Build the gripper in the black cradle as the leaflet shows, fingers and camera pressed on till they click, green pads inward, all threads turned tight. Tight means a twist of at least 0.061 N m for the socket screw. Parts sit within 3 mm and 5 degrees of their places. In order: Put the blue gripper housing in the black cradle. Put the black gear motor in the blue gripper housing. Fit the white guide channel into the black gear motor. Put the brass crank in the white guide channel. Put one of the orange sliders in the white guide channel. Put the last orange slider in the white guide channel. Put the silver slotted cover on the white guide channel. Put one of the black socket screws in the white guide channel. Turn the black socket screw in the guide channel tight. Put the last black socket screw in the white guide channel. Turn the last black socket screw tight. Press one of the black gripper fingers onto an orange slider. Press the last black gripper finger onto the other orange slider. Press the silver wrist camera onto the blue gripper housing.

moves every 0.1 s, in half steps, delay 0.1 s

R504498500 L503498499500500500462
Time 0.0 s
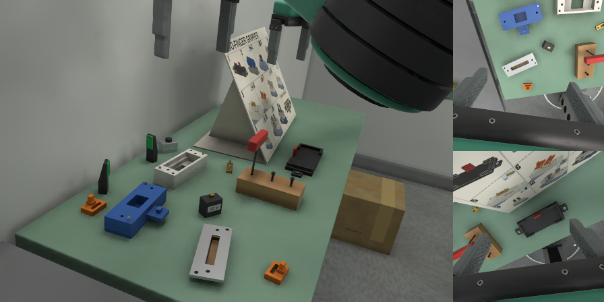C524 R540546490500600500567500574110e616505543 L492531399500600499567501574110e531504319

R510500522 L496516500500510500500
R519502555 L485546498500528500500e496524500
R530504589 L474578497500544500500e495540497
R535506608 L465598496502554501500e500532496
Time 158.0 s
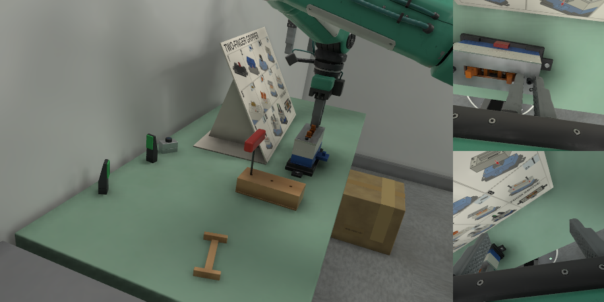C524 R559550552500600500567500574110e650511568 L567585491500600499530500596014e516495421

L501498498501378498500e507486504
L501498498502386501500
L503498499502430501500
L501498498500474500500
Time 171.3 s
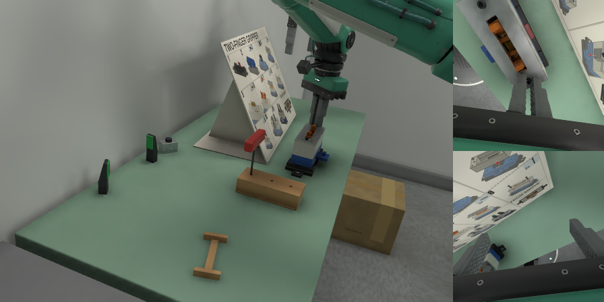C524 R559550552500600500567500574110e650510568 L567585491501600500459500591007e516493421

L501500498499622502500e496514502
L502500497499622502500
L502500497500620500500e497514501
L502500497498620499500
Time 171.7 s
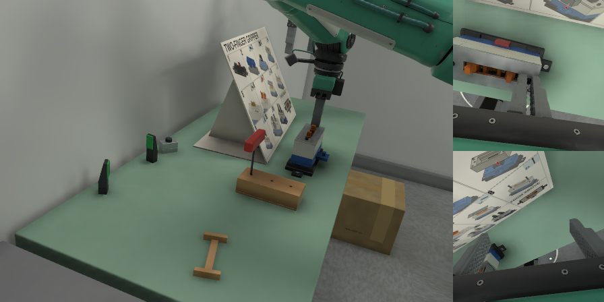C524 R559550552500600500567500574110e650510568 L567585491500600500542500591006e516496421

L502498497497620501500
L500498496497620501500e496514500
L500498496498622499500
L500500496499620502500e499508502
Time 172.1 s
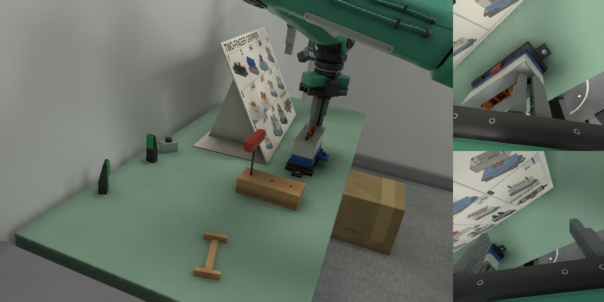C524 R559550552500600500567500574110e650510568 L568585491500600499597500526006e515498421

L500500496499620502500
L500498496499622502500e498506499
L500498496497622501500
L500500496497620501500e497512501
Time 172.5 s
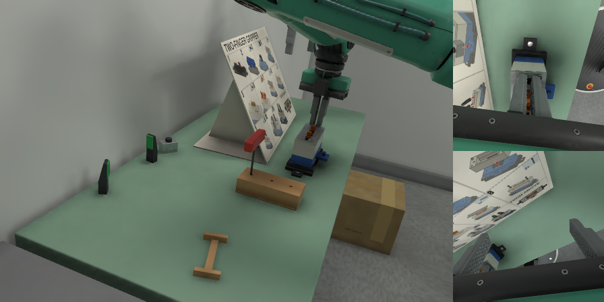C524 R559550552500600500567500574110e650511568 L568585491499600500582500442006e514500421

L500500496500620500500
L499498497500620500500e496510495
L499498497499618502500
L499498497499620502500e500502500
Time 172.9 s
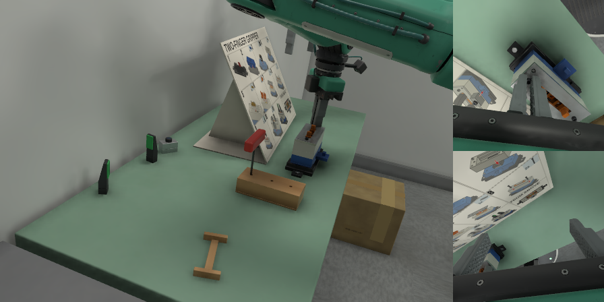C524 R559550552500600500567500574110e650510568 L568585491500600501508501400006e514502420

L500498496500622500500
L499498497500622500500
L499498497499622502500e498506499
L501498498499620502500
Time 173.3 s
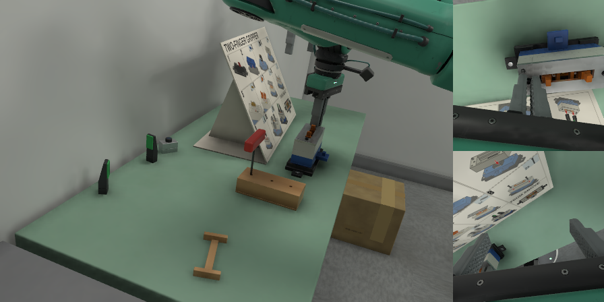C524 R559550552500600500567500574110e650511568 L568585491500600501428501430006e513504419

L501498498500622500500e501508503
L501498498498622499500
L501498498500614500500e498508499
L501498498502454501500
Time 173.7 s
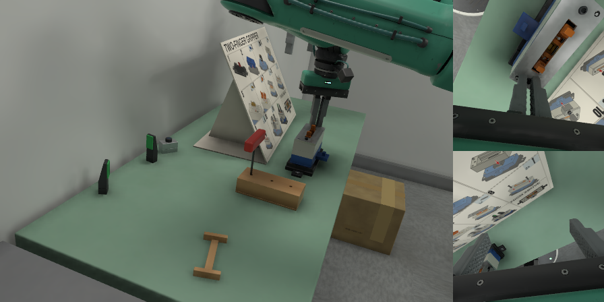C524 R559550552500600500567500574110e650510568 L567585491501600501400501510006e513505419

hold
L501498498500434500500
hold
hold
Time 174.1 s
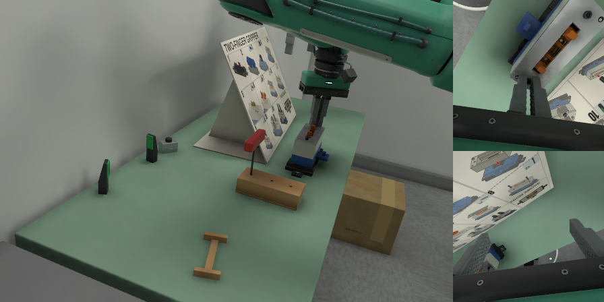C524 R559550552500600500567500574110e650511568 L567585491500600501401500490006e513505419

L501498498500510500500
L501498498500520500500
L501498498500524500500
L501498498500524500500e502498504
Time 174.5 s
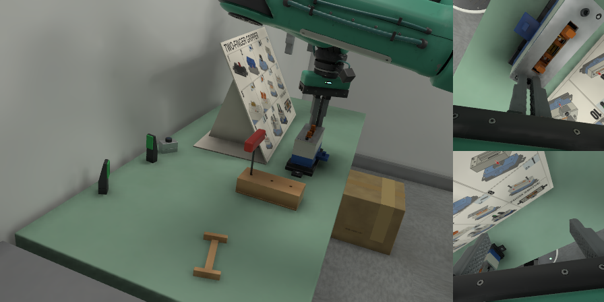C524 R559550552500600500567500574110e650510568 L567585491500600501400501497006e513505419

L501498498500516500500
hold
hold
L501498498500502500536
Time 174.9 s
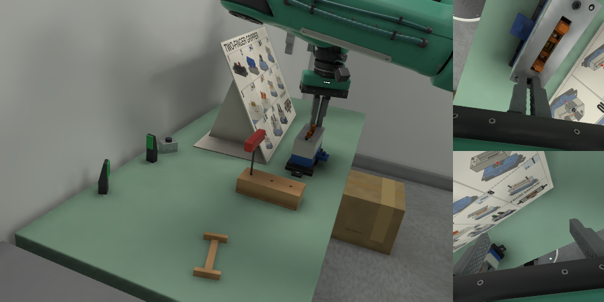C524 R559550552500600500567500574110e650511568 L567585491501600501400501507006e513505419

hold
hold
hold
L499496497502498501500
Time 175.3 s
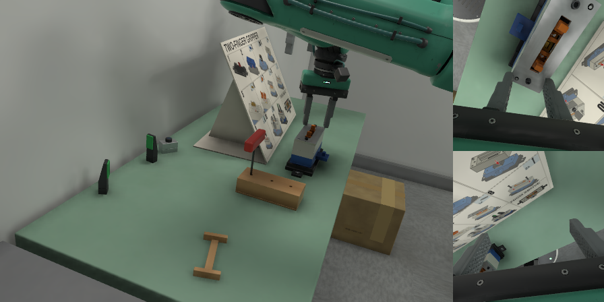C524 R559550552500600500567500574110e650511568 L567585491501600500400501508042e513505419

L489476491503490502500
L474454481504480500500
L442452460507468500500
L415464444512458500500e474488386
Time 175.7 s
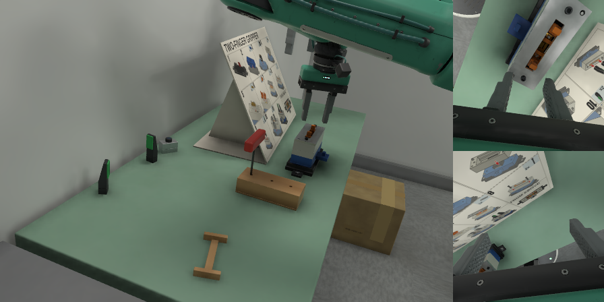C524 R559550552500600500567500574110e650511568 L565580489500600502400500501042e512502415

L397476434513452501500e477494369
L395482430512450503500
L397484431510452506500
L396484433510452506500
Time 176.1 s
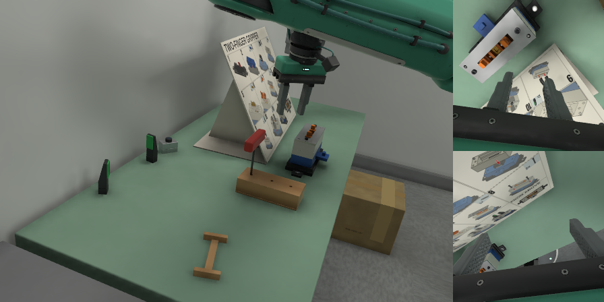C524 R559550552500600500567500574110e650510568 L545574477497599511405501468042e507501388

L394484432510450506500e508508389
L392488431509450508500e513506397
L395494430508452509500
L395500430508452509500
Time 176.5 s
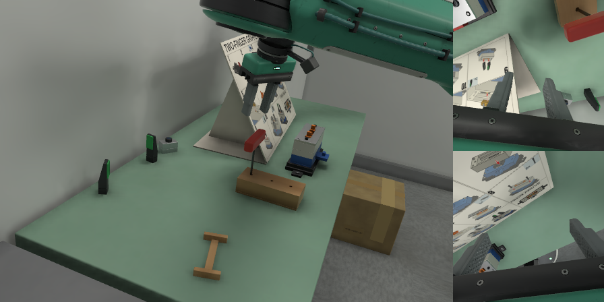C524 R559550552500600500567500574110e650511568 L522572462488598516422501437042e509503364

L393510429506450510500
L393516429506450510500
L395520430505450512500e516516452
L395522430504452514500e514514464
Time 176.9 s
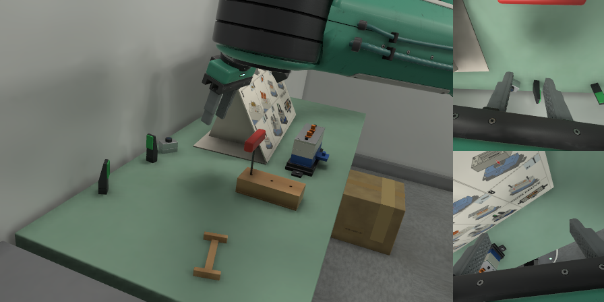C524 R559550552500600500567500574110e650511568 L499574448476596515449501414042e513508347

L396522428504450514500e512514472
L396522428502450513500e509514477
L401522431502454513500e505510487
L410520436499458513500
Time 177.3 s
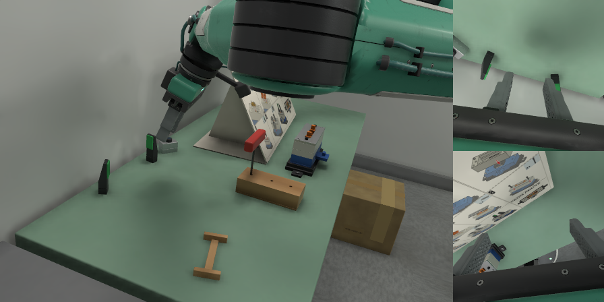C524 R559550552500600500567500574110e650511568 L477579433464593506483500401042e516511339

L428514449498464511500
L448508463499474509500
L474502481500486504500
hold
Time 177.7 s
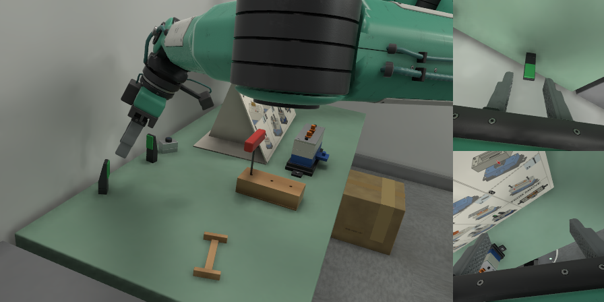C524 R559550552500600500567500574110e650511568 L461583422458590496509500400042e517513338

L502496501
hold
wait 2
L503496502
L505496503
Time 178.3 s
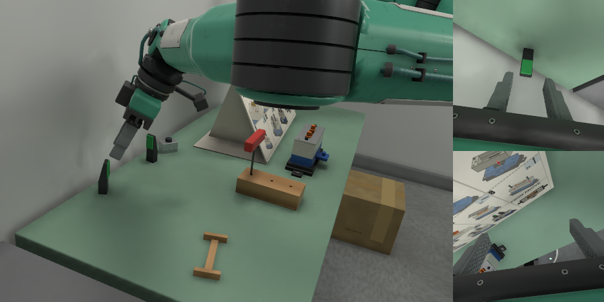C524 R559550552500600500567500574110e650511568 L460583421457590495511500401042e517513338

hold
hold
hold
L491520499
L480544498501502503500
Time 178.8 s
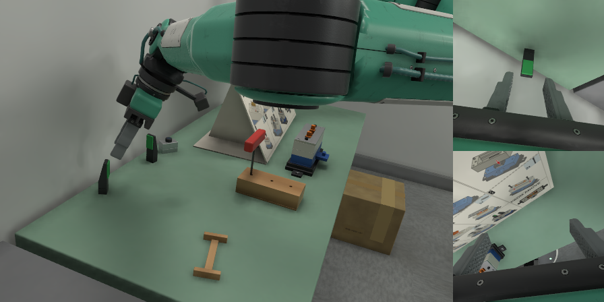C524 R559550552500600500567500574110e650511568 L460583421457590495511500401042e516513339

L473556498
L475552499
L482540499
L489528498
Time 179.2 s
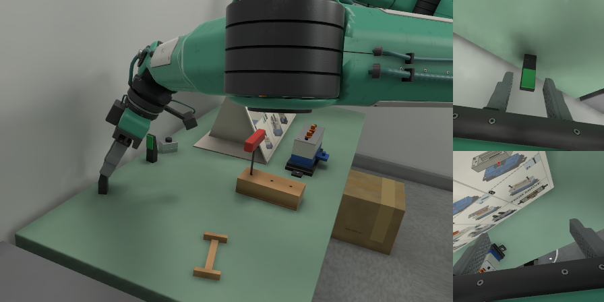C524 R559550552500600500567500574110e650511568 L455593421456590496510500401042e515516342

L496514500
hold
hold
L503496499
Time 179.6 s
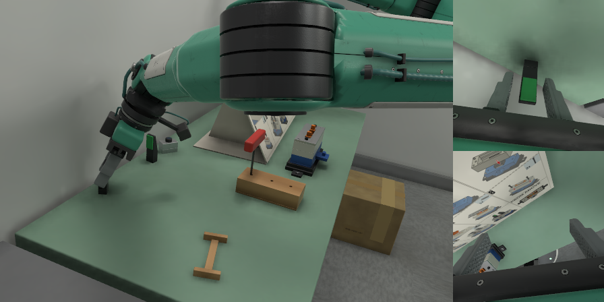C524 R559550552500600500567500574110e650511568 L453598421456590496510500401042e514517343

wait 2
L503496499500500500460
L503496499500500500460
L503496499500500500468
hold
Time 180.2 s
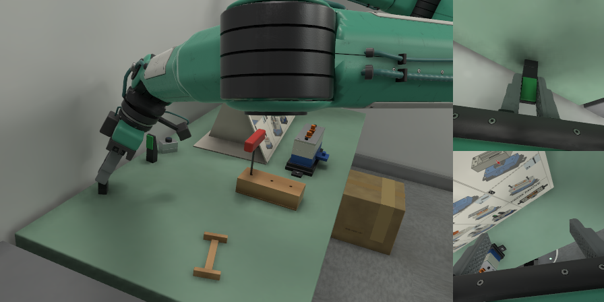C524 R559550552500600500567500574110e650511568 L453598421456590496510500401019e514517343

L506484501e497488510
L510462503500496500500e499482506
L530438515500488500500e499482506
L563426527500478500500
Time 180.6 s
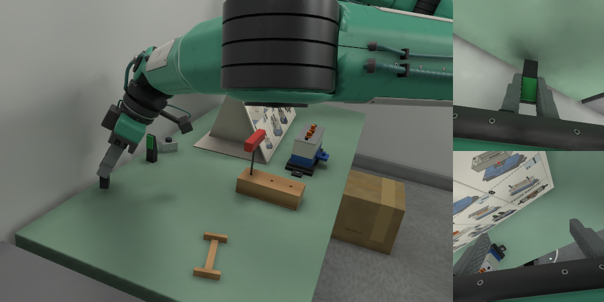C524 R559550552500600500567500574110e650511568 L454593421457590495512500401019e514515343

L591424539500472500500
L603428546500470500500
L608432549498470499500
L610434550498468499500
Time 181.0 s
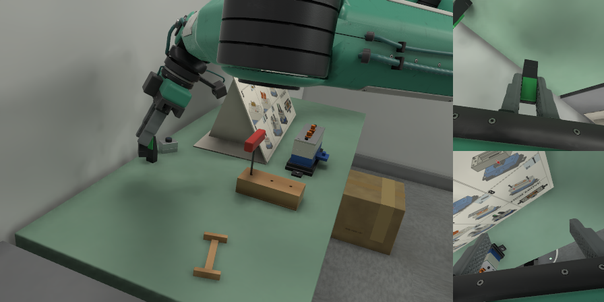C524 R559550552500600500567500574110e650511568 L472578429458590487531501405019e514511345

L612434551498468499500e481464570
L614434550498468499500e482460575
L616440551498468499500e484462583
L620452553500468500500e486470591
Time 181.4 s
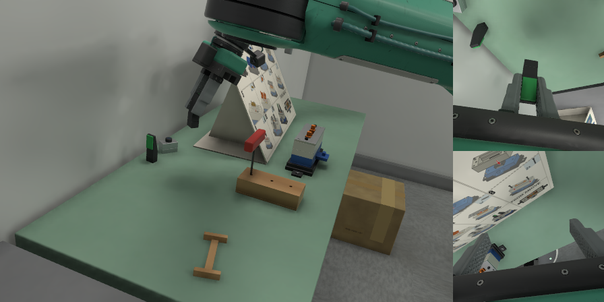C524 R559550552500600500567500574110e650510568 L495565439462590477552500415019e510504357

L622466557501468498500e494456603
L627482557501468498500e504436613
L627496557498468499500e511434617
L627506557500468500500e514460624
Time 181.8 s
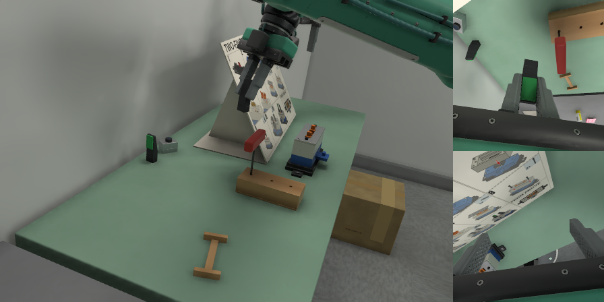C524 R559550552500600500567500574110e650511568 L519559451468590470570501428019e509494377

L628514558501468498500e517480623
L629518556501468498500
L623520555501470498500
L618524552501470498500
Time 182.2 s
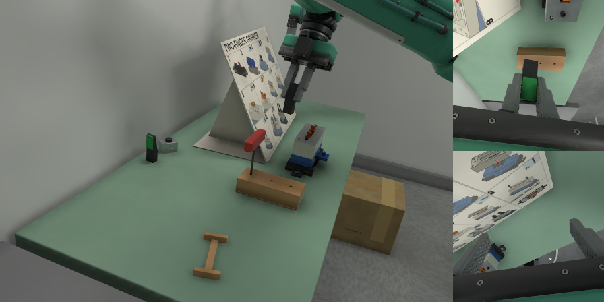C524 R559550552500600500567500574110e650511568 L545562462475590463584501446019e513487402

L598532543501474498500e527516594
L568540530501480498500e518520566
L538536515501488498500
L516520505501494498500
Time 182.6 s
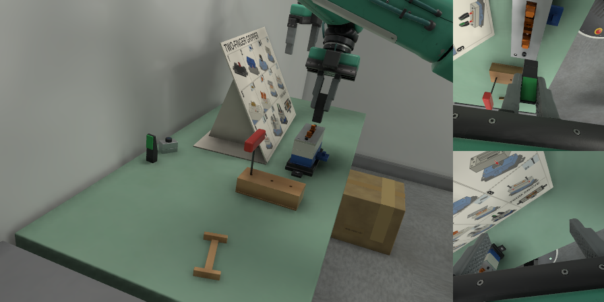C524 R560550552500600500567500574110e650511568 L562569470482590459592500461019e518490421

hold
hold
hold
hold
hold
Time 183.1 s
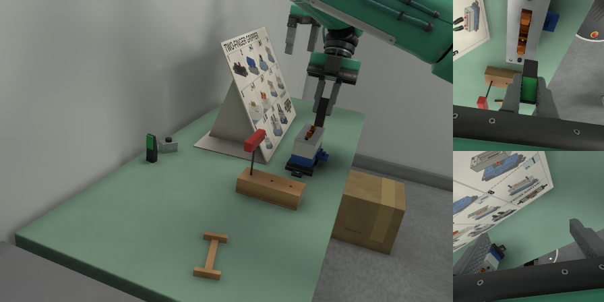C524 R559550552500600500567500574110e650511568 L563570471483590460592500462019e518491423

L499500497
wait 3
L499500497
L496502500
L493504500
